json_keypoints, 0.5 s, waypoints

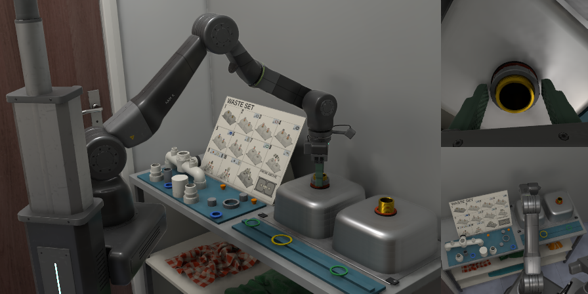R 389 -537 133, 0 0 -100, -100 -3 0, 61. Base. Camera -1185 -648 781, 91 24 -33, 24 -97 -5
{"arm": {"points": [388.8, -537.4, 253.4, 429.3, -536.1, 133.4, 348.7, -538.7, 133.3]}, "base": [0.0, 0.0, 0.000]}

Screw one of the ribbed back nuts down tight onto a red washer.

{"arm": {"points": [388.8, -538.3, 253.3, 415.6, -525.3, 133.4, 361.7, -550.6, 133.3]}}
